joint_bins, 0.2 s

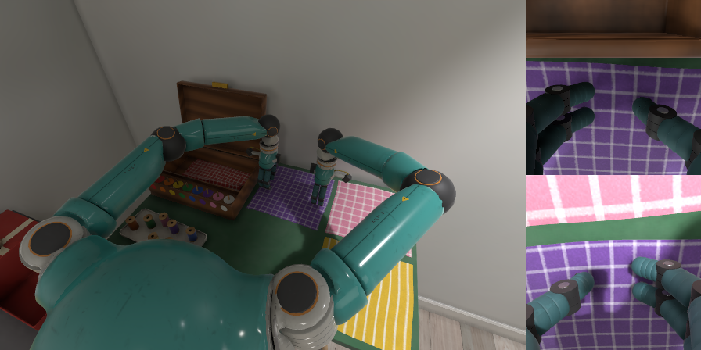R joints 122 73 -93 94 -78 78 56, 564 -250 803, 0 0 -100, -98 18 1, 31, tips 0 -25 146, 12 23 147, -12 23 147. L joints 129 22 -91 53 -75 83 46, 600 -61 807, 0 0 -100, 98 -19 0, 30, tips 0 24 145, 12 -23 147, -12 -23 147. Torso joints 333. Base. Camera -78 -223 1479, 71 19 -68, 24 -97 -3

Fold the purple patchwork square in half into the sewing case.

127 128 128 128 127 127 128 61 128 128 128 128 128 128 128 128 128 127 128 128 128 128 127 128 61 128 128 128 128 128 128 128 128 128 128 128 128 128
